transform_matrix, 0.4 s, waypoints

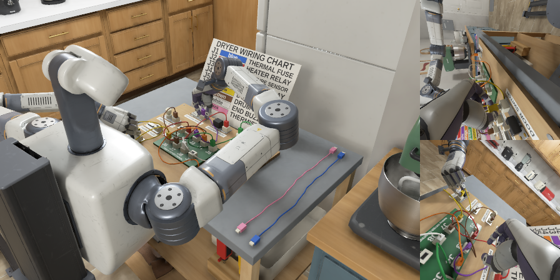R 571 97 123, 0 0 -100, 14 99 0, 11, tips 15 29 124, 15 65 125, 7 44 74, -10 40 66, -21 39 60. L 419 290 59, 76 -11 -64, 15 99 1, 4, tips 16 -33 125, 16 -60 125, 7 -44 66, -10 -42 58, -21 -41 53. Base. Camera -304 -610 789, 65 50 -57, 60 -80 -2
right matrix: -0.990 0.138 -0.004 0.571 0.138 0.990 -0.003 0.097 0.004 -0.004 -1.000 0.123; gripper: 0.011; thumb: 0.015 0.029 0.124; index: 0.015 0.065 0.125; middle: 0.007 0.044 0.074; ring: -0.010 0.040 0.066; little: -0.021 0.039 0.060
left matrix: -0.636 0.147 0.757 0.419 0.100 0.989 -0.108 0.290 -0.765 0.007 -0.644 0.059; gripper: 0.004; thumb: 0.016 -0.033 0.125; index: 0.016 -0.060 0.125; middle: 0.007 -0.044 0.066; ring: -0.010 -0.042 0.058; little: -0.021 -0.041 0.053
base: 0.000 0.000 0.000

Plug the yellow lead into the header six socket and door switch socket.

right matrix: -0.990 0.138 -0.005 0.572 0.138 0.990 -0.003 0.097 0.005 -0.004 -1.000 0.123; gripper: 0.010; thumb: 0.015 0.028 0.124
left matrix: -0.837 0.133 0.530 0.421 0.115 0.991 -0.066 0.289 -0.534 0.005 -0.845 0.059; gripper: 0.000; thumb: 0.018 -0.040 0.123; index: 0.017 -0.055 0.124; little: -0.021 -0.041 0.052
